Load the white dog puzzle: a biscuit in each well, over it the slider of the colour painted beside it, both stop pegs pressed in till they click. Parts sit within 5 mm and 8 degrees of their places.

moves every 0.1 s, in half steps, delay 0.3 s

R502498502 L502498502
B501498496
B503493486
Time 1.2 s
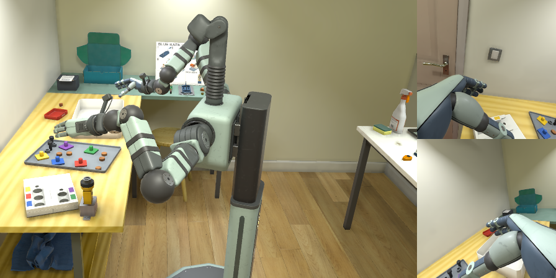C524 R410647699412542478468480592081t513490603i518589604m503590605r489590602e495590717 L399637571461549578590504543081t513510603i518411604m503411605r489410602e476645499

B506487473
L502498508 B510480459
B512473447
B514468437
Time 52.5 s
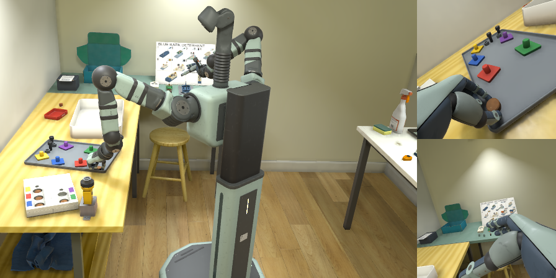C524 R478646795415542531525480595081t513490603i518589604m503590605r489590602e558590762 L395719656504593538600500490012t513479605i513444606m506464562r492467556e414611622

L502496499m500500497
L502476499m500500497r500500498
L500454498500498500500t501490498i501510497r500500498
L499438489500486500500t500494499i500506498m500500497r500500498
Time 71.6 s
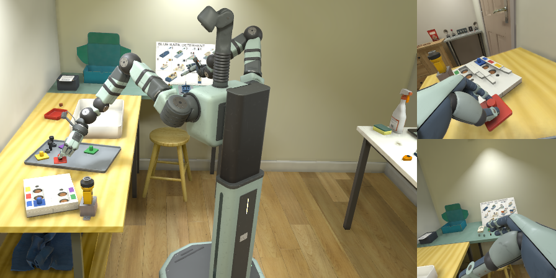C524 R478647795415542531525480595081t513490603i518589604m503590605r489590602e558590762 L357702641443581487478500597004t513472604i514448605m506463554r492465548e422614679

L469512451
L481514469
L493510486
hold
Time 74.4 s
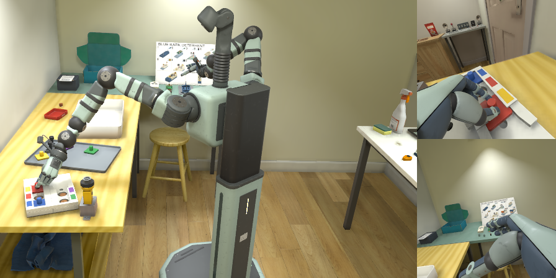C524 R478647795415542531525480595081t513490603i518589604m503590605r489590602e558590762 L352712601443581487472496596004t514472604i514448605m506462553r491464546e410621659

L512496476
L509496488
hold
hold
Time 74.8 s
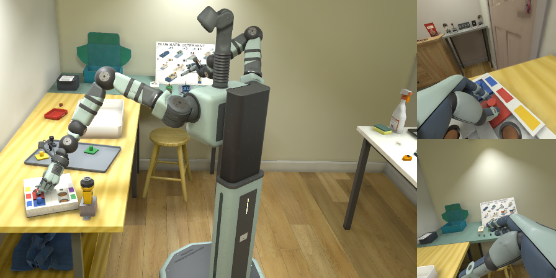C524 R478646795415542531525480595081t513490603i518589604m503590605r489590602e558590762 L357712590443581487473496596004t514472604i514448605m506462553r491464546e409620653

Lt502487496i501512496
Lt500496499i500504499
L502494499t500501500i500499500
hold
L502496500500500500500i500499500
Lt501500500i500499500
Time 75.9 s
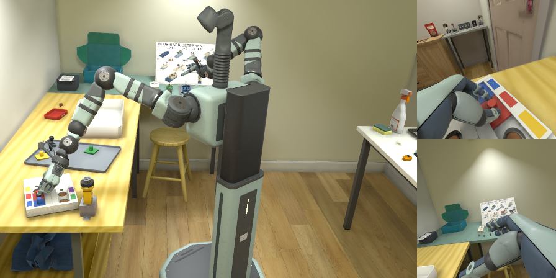C524 R478646795415542531525480595081t513490603i518589604m503590605r489590602e558590762 L357711589443581487472496596009t513475605i513445605m506462553r491464546e409620653

L483446560500520502500m499501504r500501504
L476466583500530502500m500501504
L474490588500536502500
L474504588501538504500t499499500m500500501
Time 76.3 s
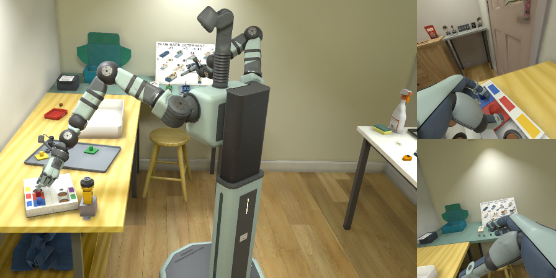C524 R478646795415542531525480595081t513490603i518589604m503590605r489590602e558590762 L356702594443581489477497597024t513486604i513436605m505463559r492466553e414611657

L476506583501538504500e510504535
L477504577500538502500
L478504573500538502500
L478504573501540502500
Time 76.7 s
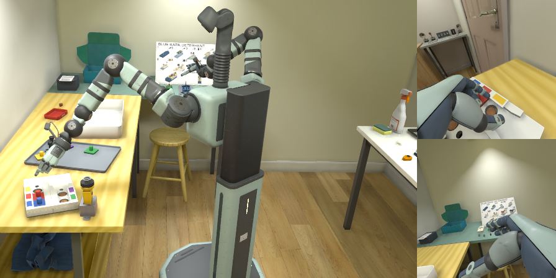C524 R478647795415542531525480595081t513490603i518589604m503590605r489590602e558590762 L351700611440580502499497600023t513486605i512436605m505463562r492467555e416609662

L478502571501538504500
L478502573501538504500
L477504577500538502500
L475504576500538502500
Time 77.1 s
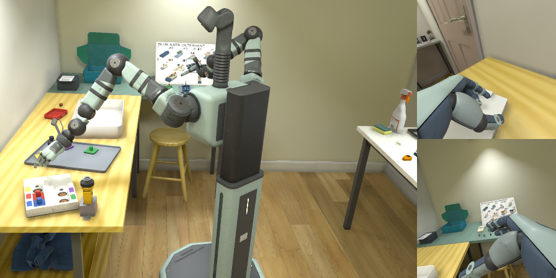C524 R478647795415542531525480595081t513490603i518589604m503590605r489590602e558590762 L346701627442579519527497596023t512485604i513436605m505463562r492467555e418610667

L474504580501540504500e499516514
L474504582501538504500
L472504588500538502500
L473506584500532502500
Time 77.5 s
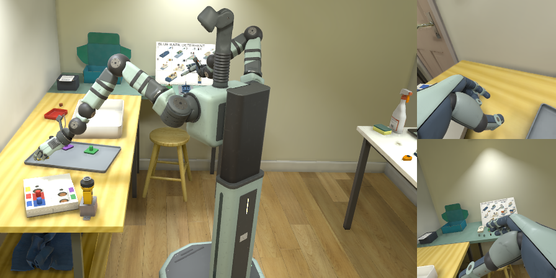C524 R478647795415542531525480595081t513490603i518589604m503590605r489590602e558590762 L341702644448578534553498585023t512485604i513436605m505463562r492467555e418611669

L477510575501524502500
L485514554501514502500
L492516533
L496510516
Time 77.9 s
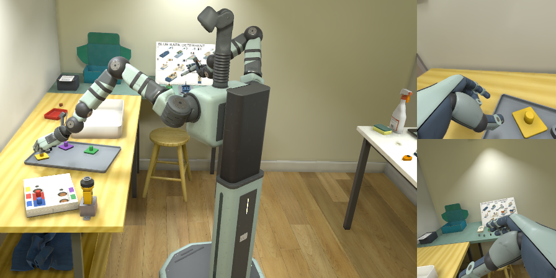C524 R478647795415542531525480595081t513490603i518589604m503590605r489590602e558590762 L335704662457577547573500568023t512485604i513436605m505463562r492467555e418615672

L501504504500500500500
hold
L503498497
hold
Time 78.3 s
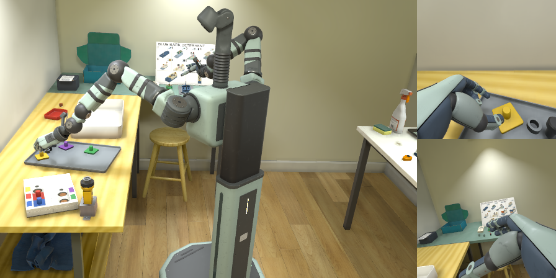C524 R478647795415542531525480595081t513490603i518589604m503590605r489590602e558590762 L332707671459577550577500563023t512485604i513436605m505463562r492467555e417619674

hold
L500496498
hold
hold
L502498499
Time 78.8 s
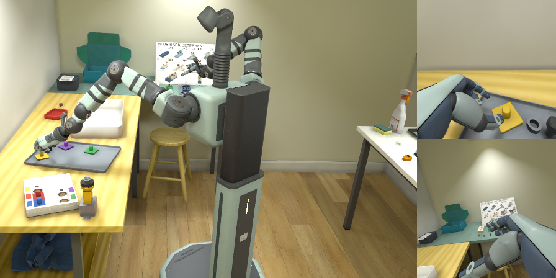C524 R478646795415542531525480595081t513490603i518589604m503590605r489590602e558590762 L332707671460577550577500563023t512485604i513436605m505463562r492467555e417619674

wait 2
L493512511t500496500i500503500
L486524523t500495500i500505500
L483534527t500495500
L487536521t500495500i500505500e491546512
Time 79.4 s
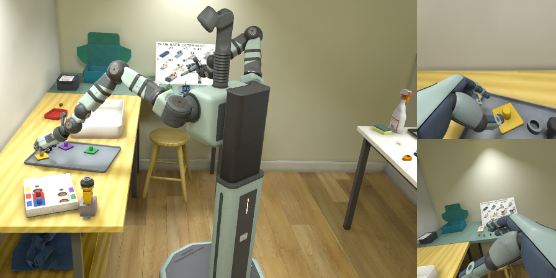C524 R478647795415542531525480595081t513490603i518589604m503590605r489590602e558590762 L332707671459577549577500563023t512485605i513436605m505463562r492467555e417619674

L493532513t500496500i500504500
L499520506t500496500i500504500
L502508500t500496500i500505500
Lt500496500
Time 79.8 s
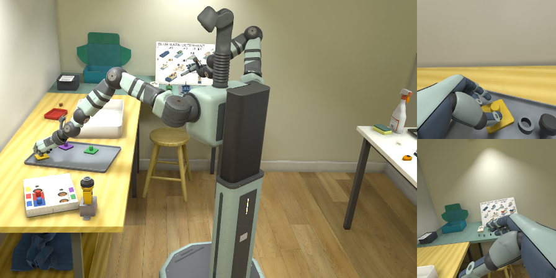C524 R478647795415542531525480595081t513490603i518589604m503590605r489590602e558590762 L329715676460577549577500563013t512478605i513443605m505463562r492467555e415628676

Lt500495500i500505500
Lt500495500i500505500
Lt501496499i501504499
Lt501490496i502510496m500500498r500499498
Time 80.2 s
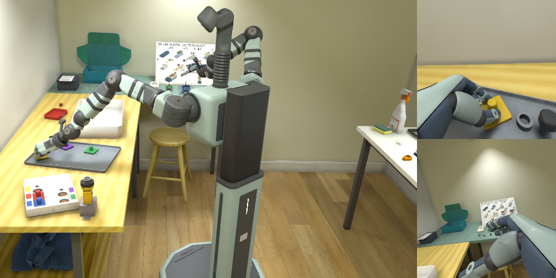C524 R478646795415542531525480595081t513490603i518589604m503590605r489590602e558590762 L329717676460577550577500563007t513475605i513446605m505463562r492467555e414629676

Lt502484494i503516494m500500497r500500497
L502494499t501483494i502516494
L502476499i502516494m500500497r500500498
L503454497500498500500t502484494r500500498
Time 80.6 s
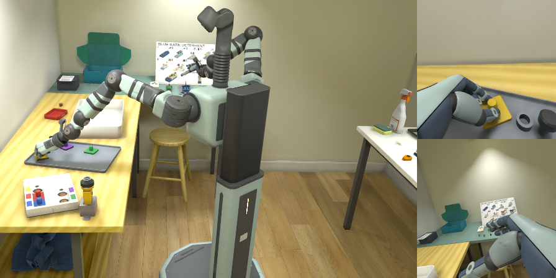C524 R478647795415542531525480595081t513490603i518589604m503590605r489590602e558590762 L328717676460577550577500563005t513473604i513448605m505463561r492466554e414629676

L507438487500488500500m500500497r500500498
L513436474500476500500r500500498
L516452461500468500500
L518470453500464500500m500500498r500499498
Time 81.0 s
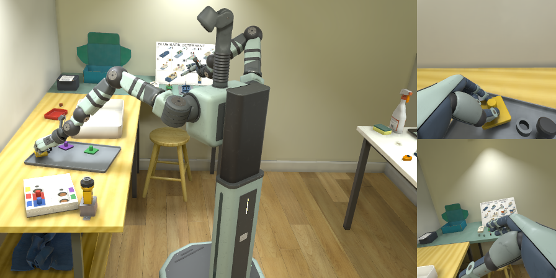C524 R478647795415542531525480595081t513490603i518589604m503590605r489590602e558590762 L329709675458577548575500566004t512473604i513448605m505463558r492466551e416622676

L516488450500462500500
L516496450500462500500e507504514
L516500452500462502500t502484495m500500498r500499499
L515500454500462502500
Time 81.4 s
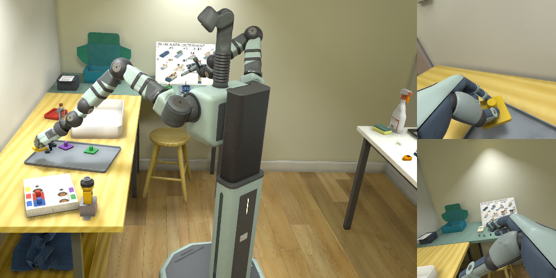C524 R478646795415542531525480595081t513490603i518589604m503590605r489590602e558590762 L331702667449577538559500581004t512473604i513448605m505463555r492466549e419616676

L515500456500462500500
L515500456498462500500
L514500458498462500500
L514500458500462500500
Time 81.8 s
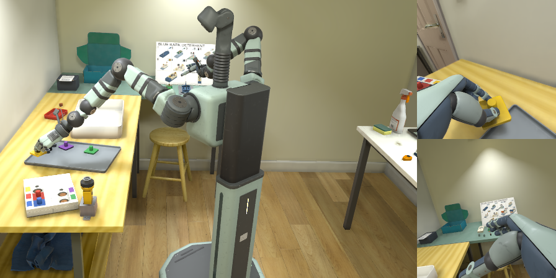C524 R478647795415542531525480595081t513490603i518589604m503590605r489590602e558590762 L334702657440576523535500594004t512473604i513448605m505463553r492465548e420617678

L514498458500462500500
L515498456500464500500
L513500454500462500500
L513500454500462500500
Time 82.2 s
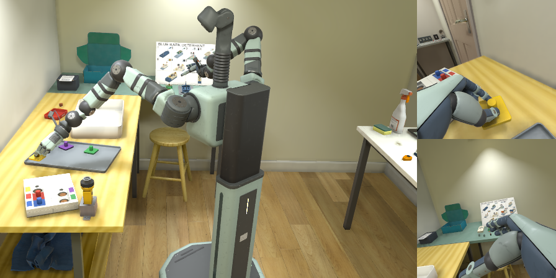C524 R478647795415542531525480595081t513490603i518589604m503590605r489590602e558590762 L337702646436577503504500600004t512473604i513448605m505463553r492465548e419620678

L514500452498462500500
L515500446498462500500
L517502440500464502500
L517506440500468502500
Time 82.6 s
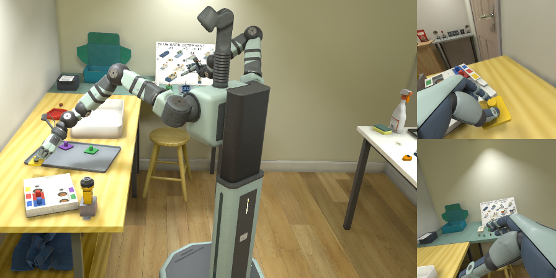C524 R478646795415542531525480595081t513490603i518589604m503590605r489590602e558590762 L339703636438577485476500597004t512473604i513448605m505463553r492465548e416623675

L516512450500480500500
L512514466500492500500
L508510483
hold
